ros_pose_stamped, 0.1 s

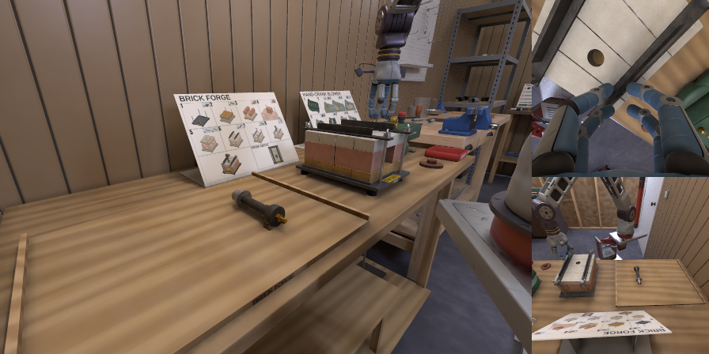R 414 -565 1021, 0 0 -100, 21 -98 0, 17, tips 18 -17 146, 18 16 146, -18 17 146, -18 -17 146. Base. Camera 501 288 1096, 30 -89 -34, -95 -32 -1
pose: {position: {x: 0.4135, y: -0.5646, z: 1.0207}, orientation: {x: 0.994, y: 0.105, z: 0.002, w: 0.000}}
gripper: {position: 0.0169}
thumb: {thumb_x: 0.0182, thumb_y: -0.0166, thumb_z: 0.1464}
index: {index_x: 0.0184, index_y: 0.0163, index_z: 0.1463}
middle: {middle_x: -0.0184, middle_y: 0.0170, middle_z: 0.1464}
ring: {ring_x: -0.0184, ring_y: -0.0168, ring_z: 0.1464}
base: {forward: 0.0000, left: 0.0000, turn_left: 0.000}

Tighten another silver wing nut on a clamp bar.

pose: {position: {x: 0.3850, y: -0.5491, z: 1.0207}, orientation: {x: 0.945, y: 0.326, z: 0.002, w: 0.000}}
gripper: {position: 0.0172}
thumb: {thumb_x: 0.0182, thumb_y: -0.0167, thumb_z: 0.1463}
index: {index_x: 0.0184, index_y: 0.0167, index_z: 0.1464}
middle: {middle_x: -0.0184, middle_y: 0.0177, middle_z: 0.1464}
ring: {ring_x: -0.0184, ring_y: -0.0171, ring_z: 0.1465}
